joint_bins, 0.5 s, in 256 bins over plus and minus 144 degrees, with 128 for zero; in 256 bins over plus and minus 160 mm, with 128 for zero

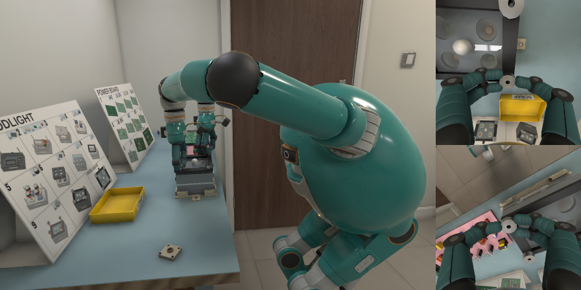R joints 124 55 -67 116 -76 96 -155, 421 -60 88, 0 0 -100, 42 91 0, 16, tips 0 -18 128, 12 16 129, -12 16 129. L joints 141 55 -94 98 -68 83 158, 511 72 87, 0 0 -100, 1 100 0, 17, tips 0 18 129, 12 -16 129, -12 -16 129. Torso joints 316. Base. Camera 437 776 365, -6 -96 -28, -100 7 -3

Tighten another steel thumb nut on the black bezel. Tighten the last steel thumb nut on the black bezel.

131 129 124 128 129 125 173 2 128 130 128 128 126 128 128 126 128 125 128 133 128 126 131 83 1 128 127 128 128 130 128 128 130 128 127 128 128 128
